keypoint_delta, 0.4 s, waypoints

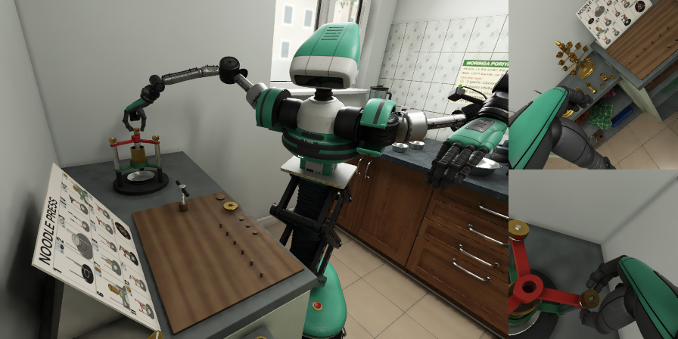R -513 304 1119, 0 100 0, -100 0 -4, 32, tips 15 23 124, 23 70 125, 6 70 125, -10 40 66, -22 39 60. L 447 218 519, 0 100 -1, 90 1 43, 96, tips 15 12 123, 21 -106 124, 4 -106 125, -13 -107 122, -28 -104 102. Base. Camera 539, 2 39 92, 100 -5 0

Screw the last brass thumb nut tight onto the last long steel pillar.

R500500502496501526503501473t500500500i500500500m500500500r500500500l500500500 L500500500 B500500500
